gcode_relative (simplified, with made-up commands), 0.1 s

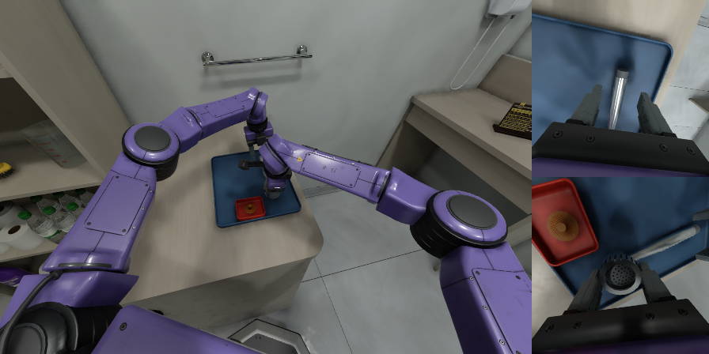R 541 116 58, 30 12 -95, 88 34 32, 59. L 677 194 63, 5 -8 -100, 49 -87 9, 57. Base. Head 16 48. Camera 126 22 565, 65 19 -74, 27 -96 0

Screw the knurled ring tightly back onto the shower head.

T1 G91 G1 X2.4 Y0.7 Z-1.0 A-0.1 B0.5 C0.0 S49.8
T2 G91 G1 X0.2 Y-0.2 Z-0.5 A0.0 B0.0 C0.0 S41.0
